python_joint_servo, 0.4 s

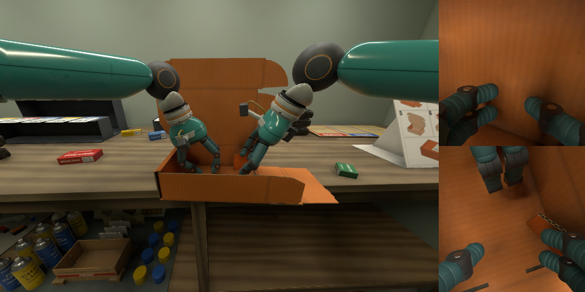R joints 65 50 -53 101 69 -67 76, 526 -85 876, 27 38 -88, 94 -32 15, 52, tips 0 -35 145, 12 35 146, -12 34 147. L joints 78 36 -65 78 81 -68 -37, 548 20 846, 9 -34 -94, 3 94 -34, 24, tips 0 21 144, 12 -21 147, -12 -21 147. Torso joints 469. Base. Head -2 23. Camera 198 -3 1056, 92 -4 -38, -4 -100 0
right.servo_j([1.139, 0.865, -0.922, 1.764, 1.199, -1.169, 1.331])
right.gripper.move(0.052)
right.move_thumb(0.000, -0.035, 0.145)
right.move_index(0.012, 0.035, 0.146)
right.move_middle(-0.012, 0.034, 0.147)
left.servo_j([1.363, 0.627, -1.131, 1.356, 1.421, -1.183, -0.637])
left.gripper.move(0.024)
left.move_thumb(0.000, 0.021, 0.144)
left.move_index(0.012, -0.021, 0.147)
left.move_middle(-0.012, -0.021, 0.147)
torso.move(0.469)
base.move(0.000, 0.000, 0.000)
head.move(-0.041, 0.393)

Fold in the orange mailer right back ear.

right.servo_j([1.177, 0.823, -0.950, 1.735, 1.120, -1.183, 1.351])
right.gripper.move(0.055)
right.move_index(0.012, 0.039, 0.147)
right.move_middle(-0.012, 0.035, 0.147)
left.servo_j([1.346, 0.616, -1.135, 1.333, 1.416, -1.158, -0.659])
left.gripper.move(0.040)
left.move_thumb(0.000, 0.036, 0.149)
torso.move(0.468)
